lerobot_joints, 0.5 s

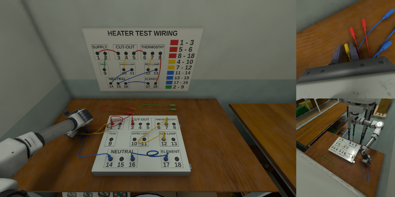R joints -83 99 114 101 130 73 -109, 678 447 20, 16 66 -73, 97 -23 1, 24. Torso joints 670. Base. Head 0 39. Camera 255 0 613, 78 0 -63, 0 -100 0
{"j1.pos": -82.7, "j2.pos": 99.4, "j3.pos": 114.2, "j4.pos": 101.0, "j5.pos": 130.1, "j6.pos": 72.5, "j7.pos": -109.1, "grip.pos": 22, "t1.pos": 670.1, "forward.pos": 0.0, "left.pos": 0.0, "turn_left.pos": 0.0, "pan.pos": 0.1, "tilt.pos": 39.2}

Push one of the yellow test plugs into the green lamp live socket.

{"j1.pos": -82.6, "j2.pos": 99.2, "j3.pos": 114.4, "j4.pos": 101.2, "j5.pos": 130.4, "j6.pos": 72.7, "j7.pos": -109.5, "grip.pos": 0, "t1.pos": 670.0, "forward.pos": 0.0, "left.pos": 0.0, "turn_left.pos": 0.0, "pan.pos": 0.1, "tilt.pos": 39.2}
